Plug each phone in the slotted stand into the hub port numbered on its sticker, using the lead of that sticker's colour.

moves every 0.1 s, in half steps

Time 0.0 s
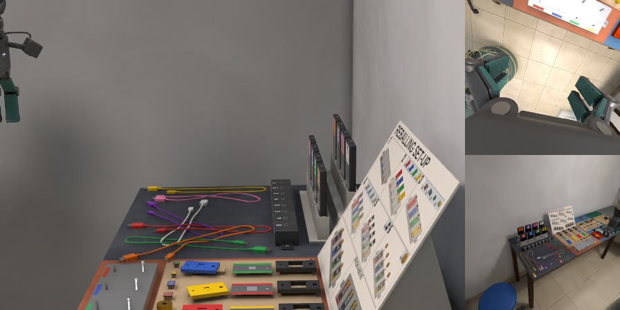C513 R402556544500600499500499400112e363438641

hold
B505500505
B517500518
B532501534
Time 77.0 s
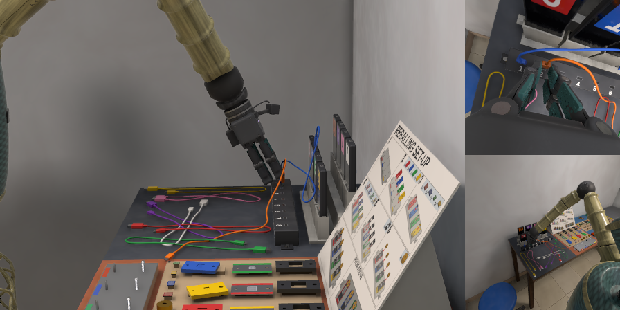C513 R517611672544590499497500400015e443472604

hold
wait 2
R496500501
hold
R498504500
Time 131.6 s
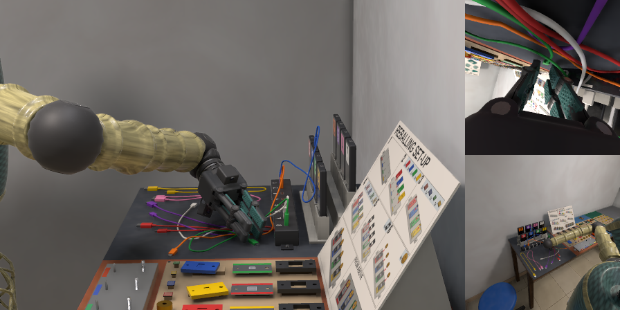C513 R503620604547547425584501554020e432559540

R498504502500500500500e505488503
R498500502e502492502
hold
hold
hold
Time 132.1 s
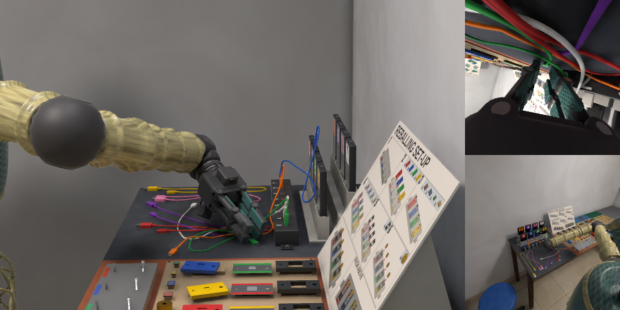C513 R503621605547547426584500554020e432557541

hold
R500502500e502490500
hold
hold
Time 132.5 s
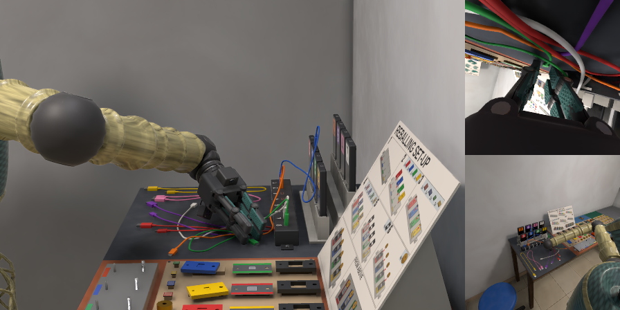C513 R503621604548547426584500554020e433556541

hold
R500500502500500500480
hold
hold
hold
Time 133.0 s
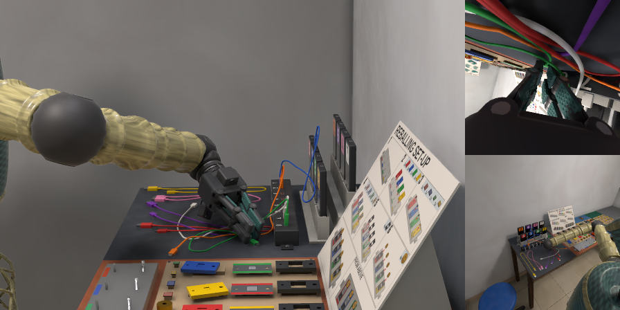C513 R503621605547547426584500554010e433556541

hold
hold
R500486500503502504500e500482498
R504470501507506505500e505464503
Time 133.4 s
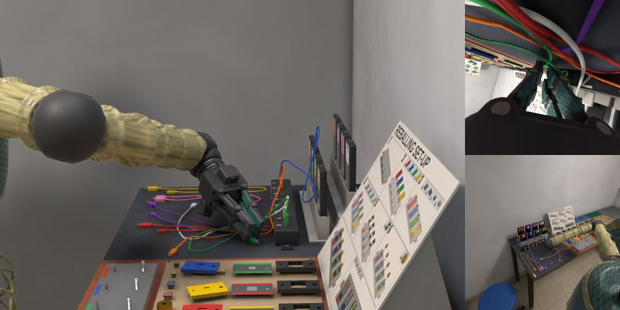C513 R504619604546549426585501553010e433555541

R512456508514514507500
R517448513518522510500
R521448514520528510500
R524454516520532510500e530412535
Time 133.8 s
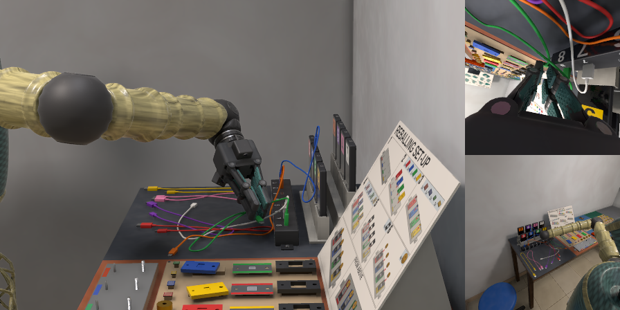C513 R508609607530562427593500538010e435548544

R524458516520532508500e528390539
R526454515524536507500e525398542
R526454515524536505500e517426533
R523462514521534504500e512442528
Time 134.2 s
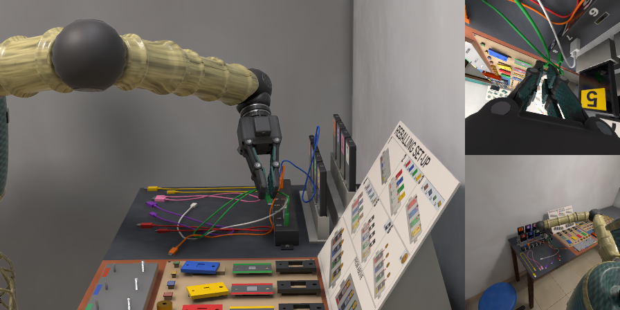C513 R513600610509573433599500514010e441529551

R521468512521532502500e507446525
R521466512523532501500e502444522
R519466512522532499500e500444520
R517466513522532498500e498446519
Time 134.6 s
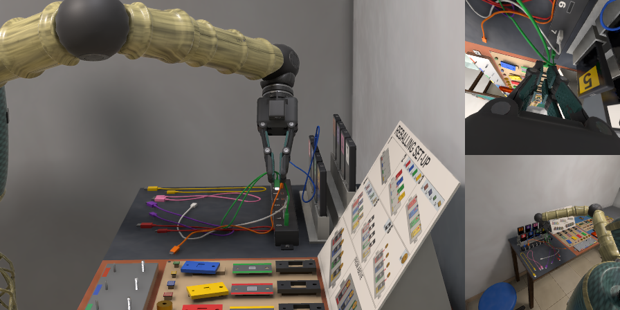C513 R518593612493584445599500489010e442517557

R517468511520532496500e495448517
R517468511522532496500e494464509
R517468511521532494500
R515470511521530494500
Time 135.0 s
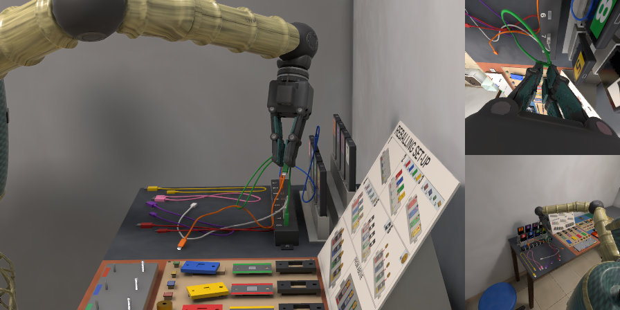C513 R521587614485591462594500465010e441509559

R513472512521530492500
R513472512520532490500
R511470514520532488500
R509472514518532488500e485508479
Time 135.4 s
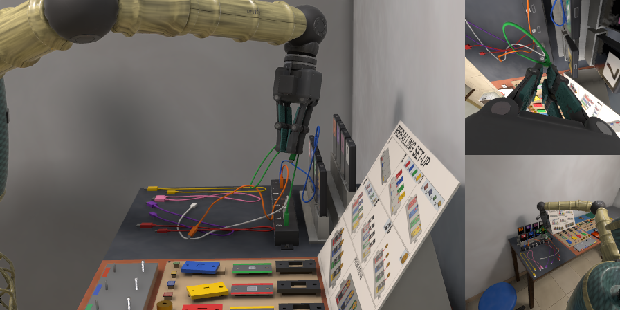C513 R524581616485597479583500444010e438510556

R509474514518530486500e483508477
R509476514517530484500e481508475
R506476517517532484500
R506478519517532482500
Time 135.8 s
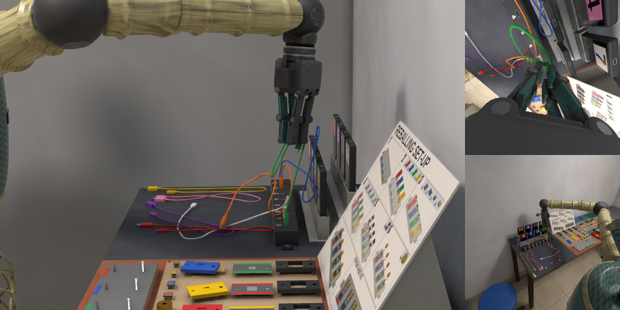C513 R526577619492599493566500425010e435511551

R506480519515532483500
R504484520514532481500
R504486522514532479500
R502488522512532479500
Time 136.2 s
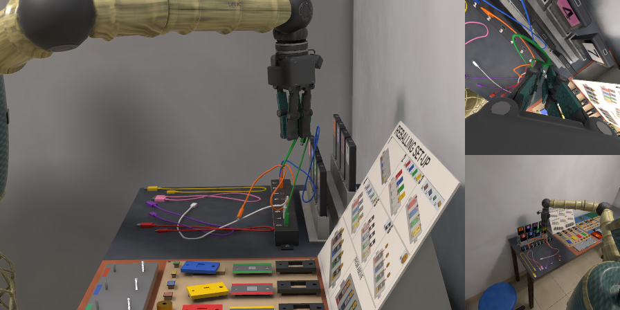C513 R527576622505600503546500411010e430512546

R501492524510530480500e483510479
R503494526508532478500e484510481
R503496526508532478500
R503500526507530476500
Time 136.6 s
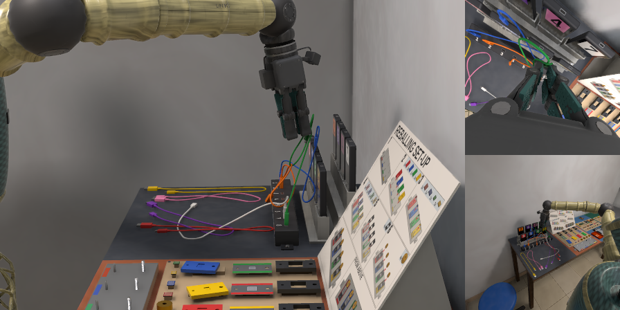C513 R528576627520598505522500403010e427513543

R506504527505530474500
R510508527503528475500
R515514525503526475500
R519518523501520475500
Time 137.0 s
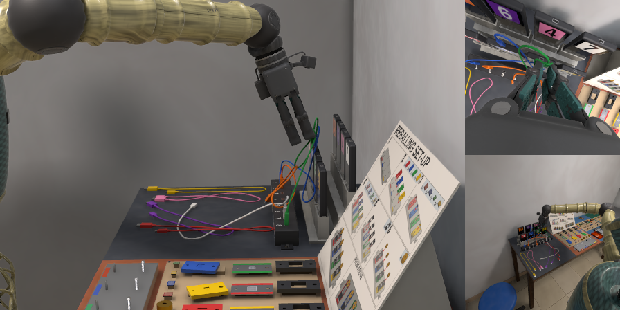C513 R531580631537593501501500400010e427512543

R517518515500512480500e506510501
R514518509499504486500
R509512504498500492500
R503506504
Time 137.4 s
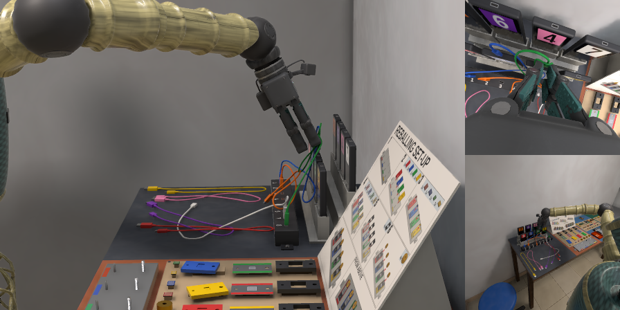C513 R533584633544590498496500400010e429514544

R501502504
R498500502500498498500
hold
hold
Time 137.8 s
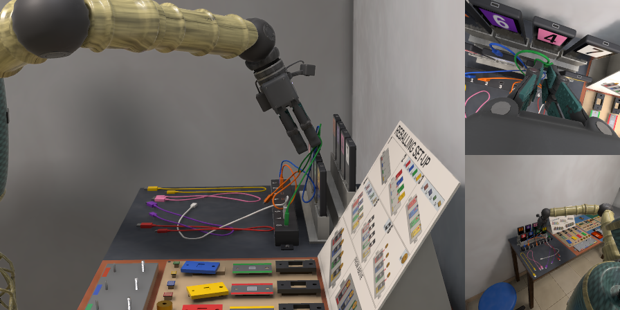C513 R533584633544590499496501400010e429514544

hold
R499502506
R500504508
R499504506
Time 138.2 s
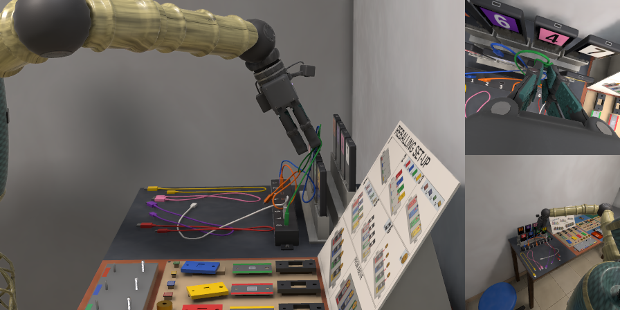C513 R533585633544590499496501400010e429514544

R498506502
R498510502
R500514502
R500518500
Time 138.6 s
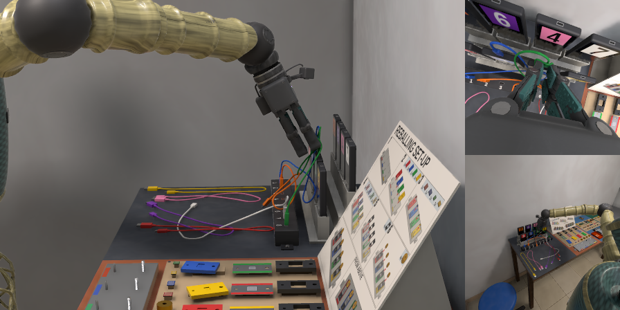C513 R533586634546589499497500400010e429514544

R498522500
R500530500
R502536500
R500538500
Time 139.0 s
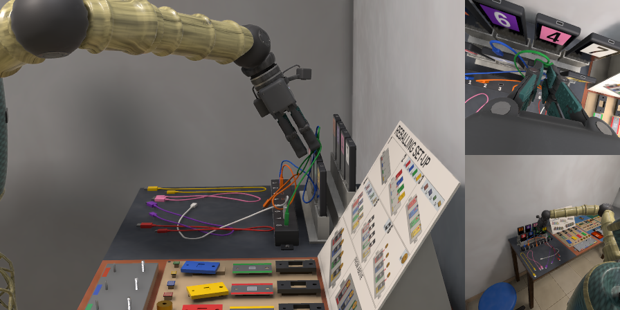C513 R533586634548588499496500400010e429515544

R502536500
R504520499
R500502500
R500500502
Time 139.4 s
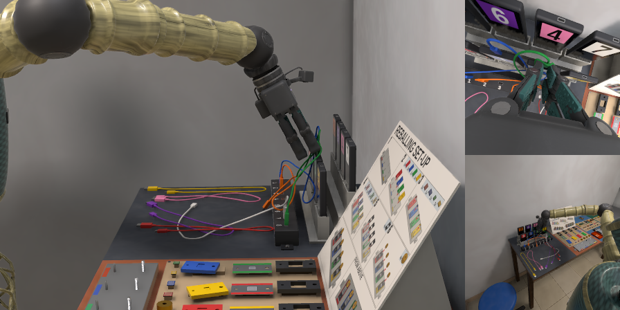C513 R533587634545589499497500400010e429515544

hold
hold
hold
R500502500500500500511
hold
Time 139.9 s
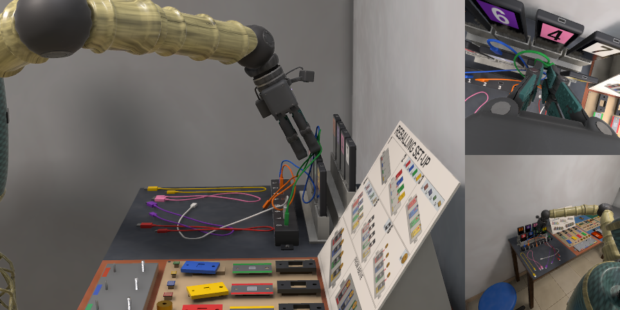C513 R533587634545589499497500400012e429514544

hold
R500500502
hold
hold
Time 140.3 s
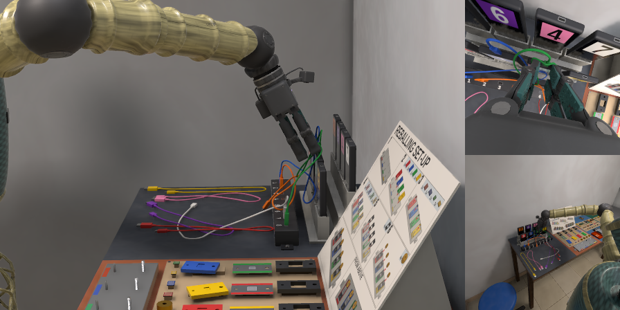C513 R533588633545589499497500400021e429514544

R490494502500500502500
R476490505499500504500e494504493
R453488512500500510500
R435492520500500518500
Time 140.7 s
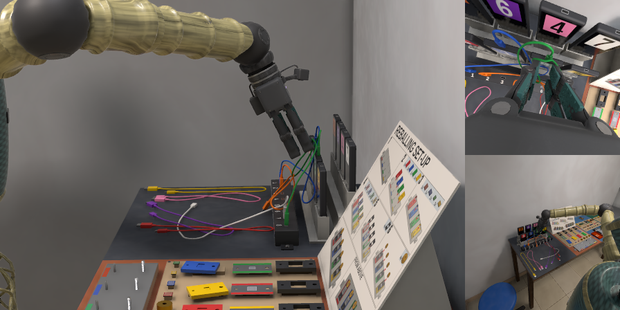C513 R528586635541591499497500400021e428515543

R424500528501500522500
R421514533501500524513
R430520529500500520500e505500505
R446520523499500516500e507504505
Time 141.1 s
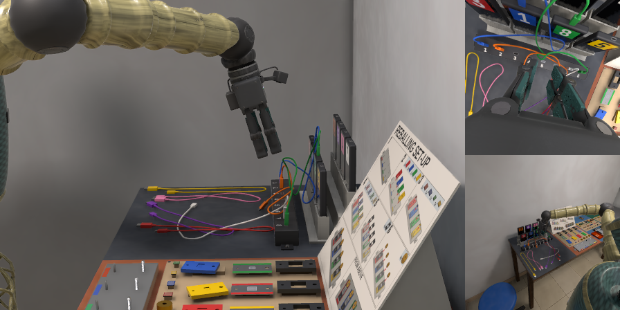C513 R512588641527596499497500400035e428513544

R462516516500500512500
R476512511500498508500
R487506507
R495502505501500504500
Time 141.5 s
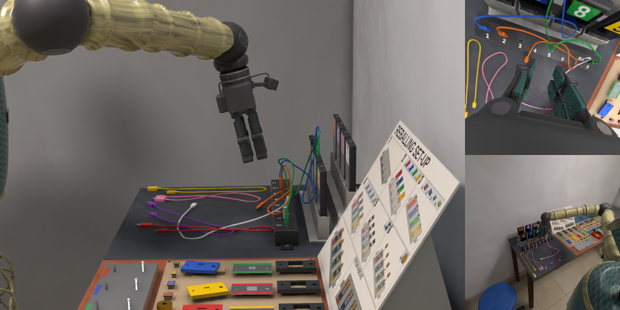C513 R506591643521598499497500400034e429513544

hold
hold
hold
R497498507498504500508
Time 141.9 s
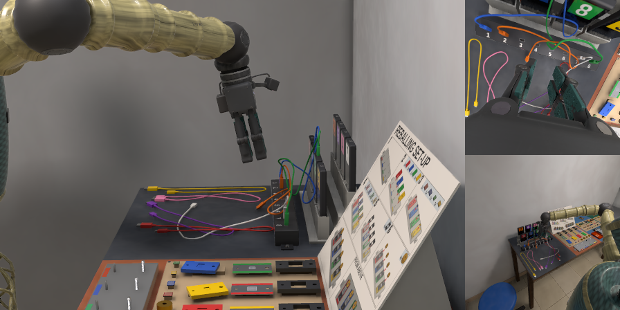C513 R506591643520598499497500400034e429513544

R495498513496510503500
R493498526493518506500
R489498537489526508500
R488502543488530513500
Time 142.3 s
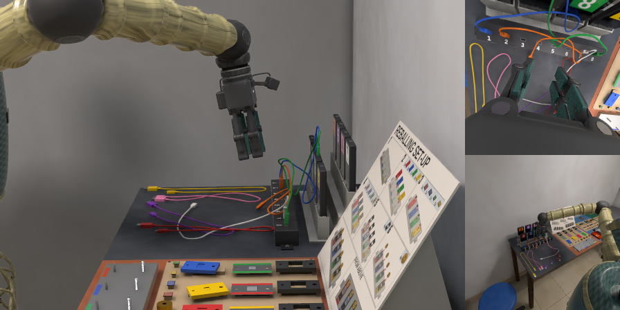C513 R505591648516598492484495401042e434508552

R488508543489532515500e547478568
R490518541489532515500
R492528540489532515500
R494548538491530514500
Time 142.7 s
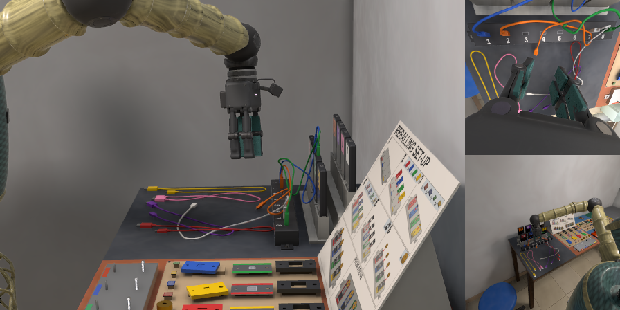C513 R503595657501598482462484409042e444504567

R497568533492528512500e545520558
R502578518496520509500e537534539
R504576507497512507500e528534525
R502556500
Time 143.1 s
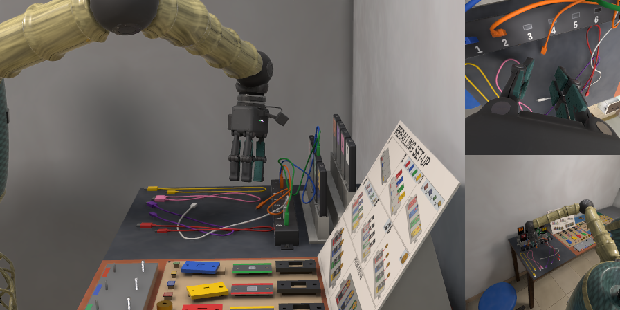C513 R503610662491597478450476417042e453509577

R500536500
R500516500
R500506500
R500502500
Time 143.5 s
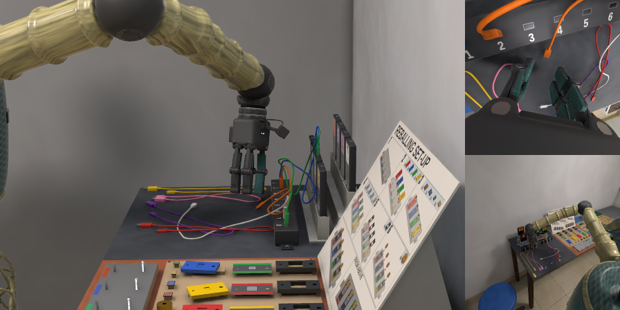C513 R503616662491597478450476417042e454511578

hold
hold
hold
hold
R500500500502498500476
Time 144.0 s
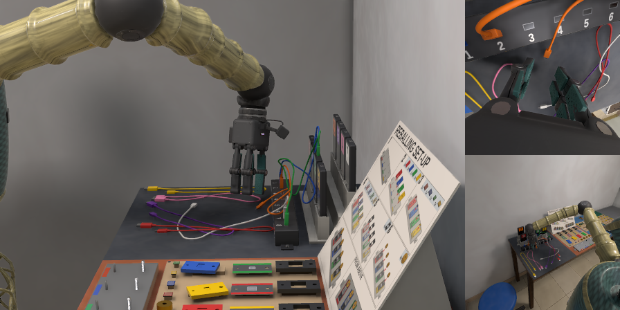C513 R503616662491597478450477417041e454511578

R502502498506496499500
R502506491512490498500
R503510487514486497500
R505512487513486495500
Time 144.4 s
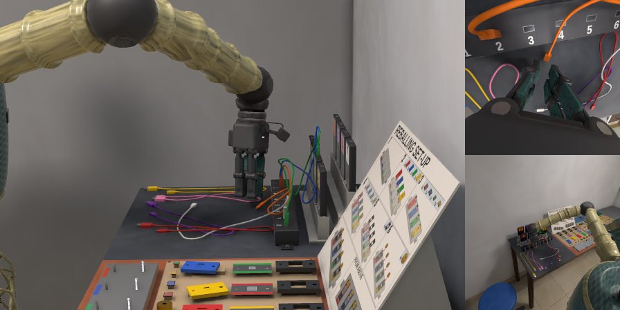C513 R504617660494599486456484411018e452513572

R506510489512488498500
R504510491510490498500e491522475
R505510495506494499500
R504506497
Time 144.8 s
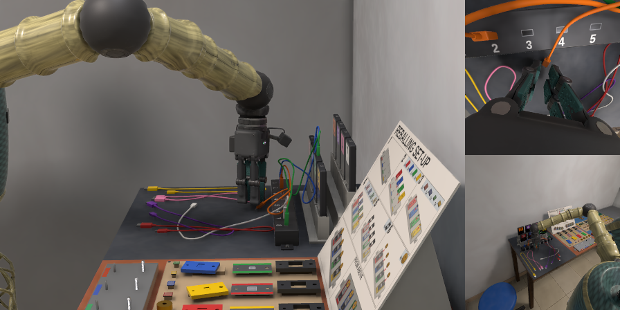C513 R505620658496600491462490408018e449517567

R502500500
hold
hold
hold
R500500502
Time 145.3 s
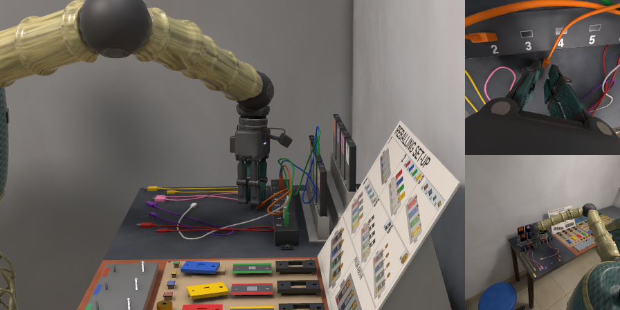C513 R505620658496600491462490408018e449517567

hold
hold
R500500500502500500492
hold
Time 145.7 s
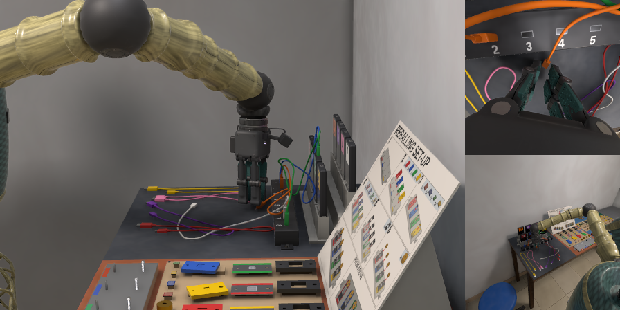C513 R505620658496600492462491408018e449517567

R498498500500500500500
hold
hold
R500500500
hold
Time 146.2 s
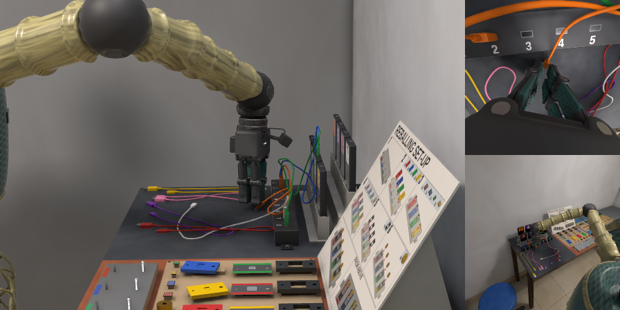C513 R505620658496600492462491408011e449517567

hold
hold
R498498502500504502500
R496496503503508505500
R496494503509514513500
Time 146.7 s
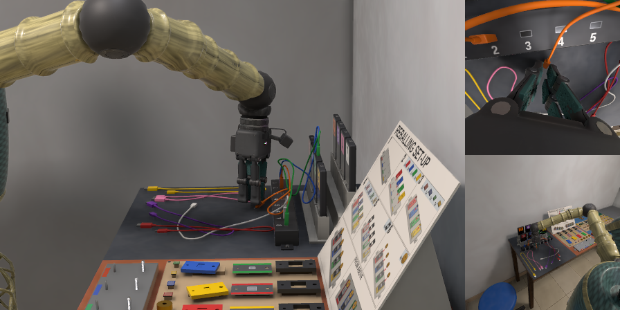C513 R505619658493600494458491410011e449517567

R494492501512520518500
R494494499512524520500
R494494499514526520500e491524477
R492494502516526519500
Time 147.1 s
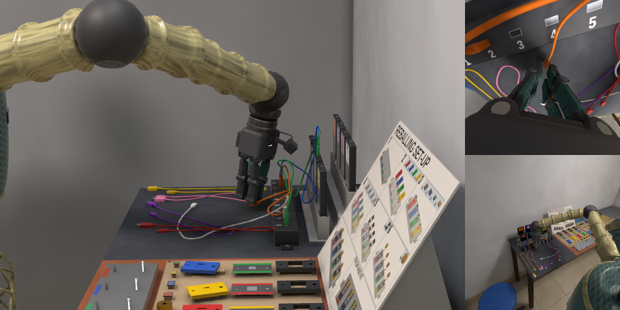C513 R504618658478597507443493418011e448521563

R494494499518528517500
R494496499518528517500
R494496499518526517500
R493498497519526514500
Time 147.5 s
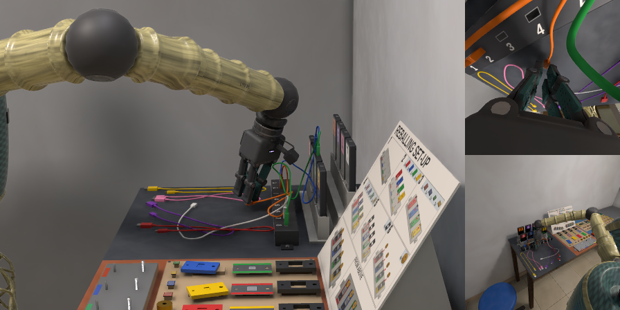C513 R502617658470592525428495431011e445526557

R491500498521528514500e475534460
R491500496521528514500e473536459
R493500495521526512500e471534459
R491502496522526510500
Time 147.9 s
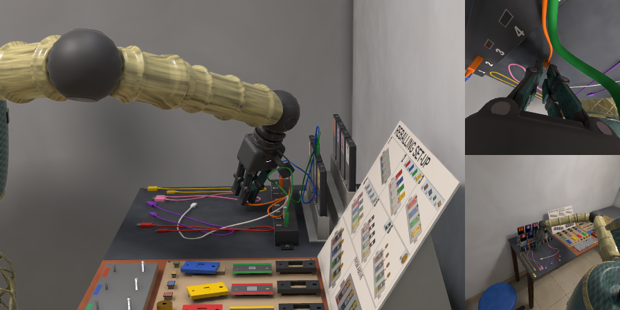C513 R501618657469583545416498447011e439532549

R491504496522528510500
R491502496520526508500
R493504495518520507500
R493502497513514505500
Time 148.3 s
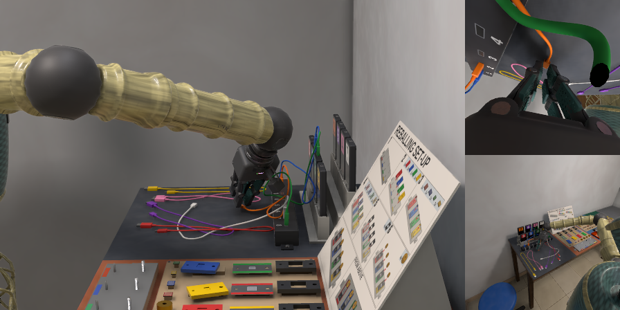C513 R499618655474574562408499462011e432538541

R496500499509510502500
R498500500504506501500
hold
hold
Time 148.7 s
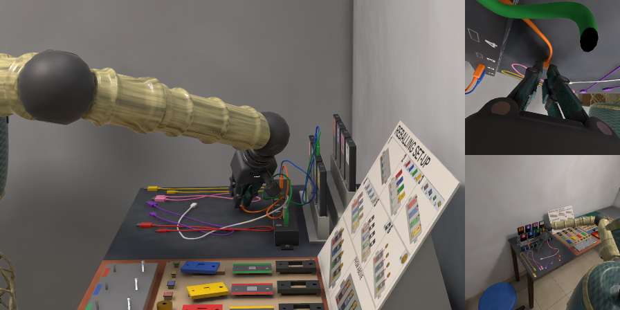C513 R499619655475572565406499465011e430539539

R498500500502500500500
hold
hold
R500502502
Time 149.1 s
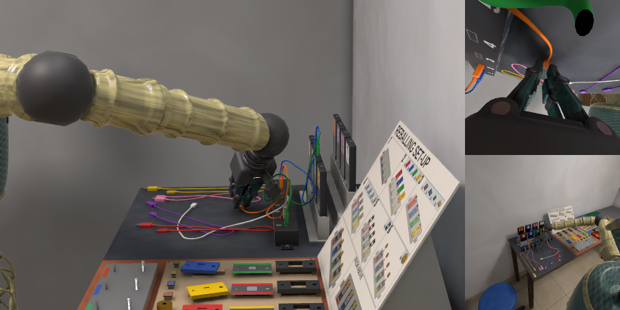C513 R499619655475572565406500465011e429540538

R500506502
R500506502
R500504500
R500504500
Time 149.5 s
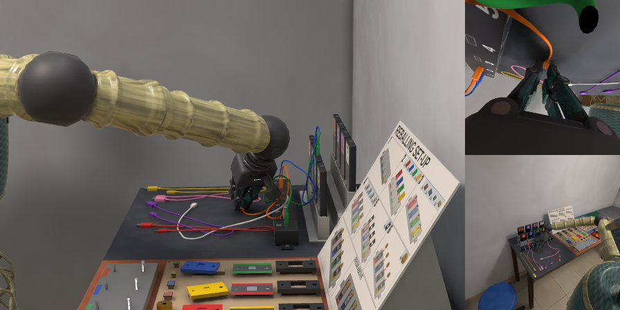C513 R499620655475571565406500465011e430540539

R498506500
hold
hold
hold
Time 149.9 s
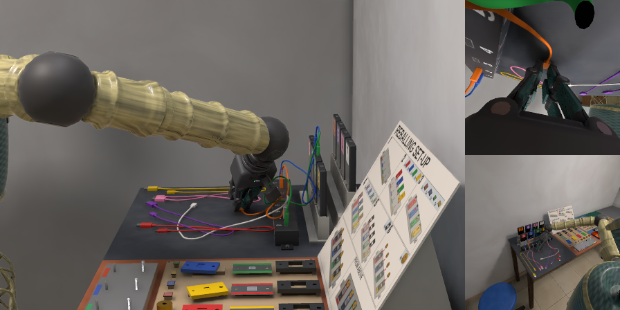C513 R499621655475571565406500465011e430540539

R500500502498500500494
R500500502498500500495
R500500502500500500495
R500500500
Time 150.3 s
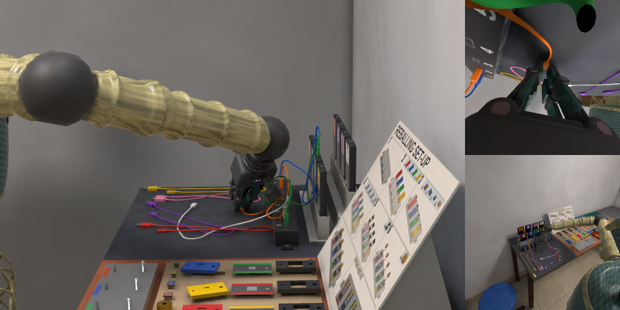C513 R499621655475572565406499465010e430540539

hold
hold
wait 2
R502486502495500497500
R505470505491496496500
